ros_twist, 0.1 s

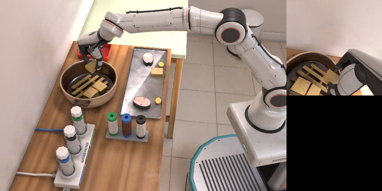R 764 -333 124, -1 0 -100, 63 -77 0, 21, tips 21 37 176, 21 96 177, 9 62 98, -14 58 87, -31 57 79. Base. Camera 748 704 1048, -14 -65 -74, -98 19 1

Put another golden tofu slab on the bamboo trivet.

twist: {linear: {x: 0.074, y: -0.013, z: -0.035}, angular: {x: 0.00, y: 0.00, z: 0.00}}
gripper: {position: 0.019}
thumb: {thumb_x: 0.000, thumb_y: 0.000, thumb_z: 0.000}
index: {index_x: 0.000, index_y: 0.000, index_z: 0.000}
middle: {middle_x: 0.000, middle_y: 0.000, middle_z: 0.000}
ring: {ring_x: 0.000, ring_y: 0.000, ring_z: 0.000}
little: {little_x: 0.000, little_y: 0.000, little_z: 0.000}
cmd_vel: {linear: {x: 0.000, y: 0.000}, angular: {z: 0.00}}
